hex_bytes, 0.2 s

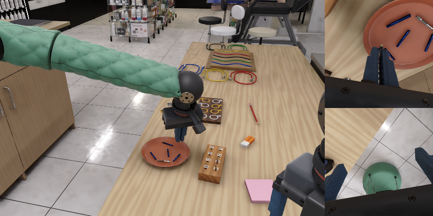R 198 339 222, 0 100 0, 58 0 -81, 110. L 47 491 703, -6 96 28, -97 0 -22, 4. Camera 547, -1 48 88, 100 2 0

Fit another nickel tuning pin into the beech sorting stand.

8077F68038008007FF0007DA7BD7777D69AD75AFF7
